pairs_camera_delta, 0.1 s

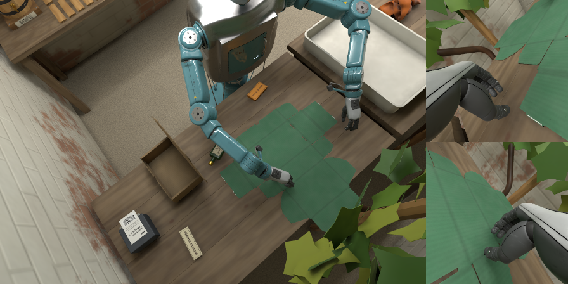R 296 169 1105, 27 40 88, 90 22 -38, 30, tips 15 24 124, 21 70 126, 5 70 125. L 606 -85 1164, 14 51 85, -15 -84 52, 30, tips 15 -24 124, 21 -69 126, 4 -69 125. Base. Camera 1927, -11 -36 -93

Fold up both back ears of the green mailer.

R: position x=+0 y=+0 z=+0 grip=+1 thumb thumb_x=+0 thumb_y=+0 thumb_z=+0 index index_x=+0 index_y=+0 index_z=+0 middle middle_x=+0 middle_y=+0 middle_z=+0 | L: position x=+0 y=+0 z=+0 grip=-1 thumb thumb_x=+0 thumb_y=+0 thumb_z=+0 index index_x=+0 index_y=+1 index_z=+0 middle middle_x=+0 middle_y=+0 middle_z=+0
